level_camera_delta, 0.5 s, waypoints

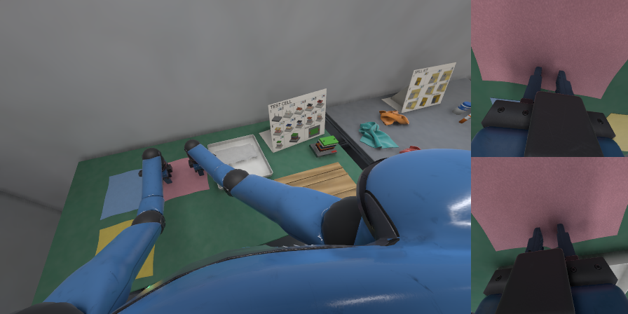R -204 799 469, -1 100 0, -29 0 96, 29. L -380 799 419, 0 100 0, 29 0 -96, 29. Base. Head -17 54. Camera 1613, 0 81 58, 100 0 0

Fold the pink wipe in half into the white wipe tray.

R500502502500500500497 L500502501501500500497 B500500500 E500500
